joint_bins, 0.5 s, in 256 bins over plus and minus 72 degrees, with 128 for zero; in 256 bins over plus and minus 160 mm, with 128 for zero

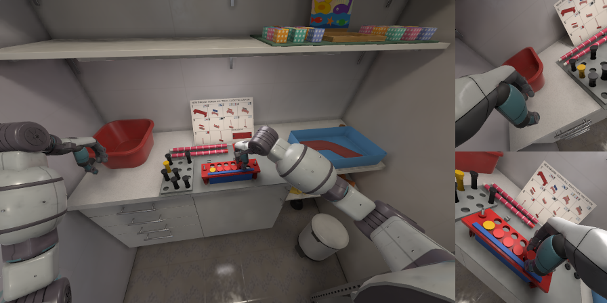R joints 42 41 -40 117 33 -82 37, 631 -153 992, -1 0 -100, 98 20 0, 22, tips 21 36 153, 30 79 155, 6 78 154. L joints 29 29 15 113 33 -102 -1, 616 459 1092, -1 0 -100, -100 1 1, 43, tips 21 -26 153, 30 -89 155, 6 -90 154. Torso joints 564. Base. Head -8 42. Camera 117 -11 1551, 73 -10 -67, -14 -99 0

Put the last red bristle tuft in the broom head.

128 128 128 128 128 128 128 16 127 125 129 128 130 129 128 129 128 128 128 128 128 128 128 128 92 128 128 128 128 128 128 128 128 128 128 128 128 128 128 128
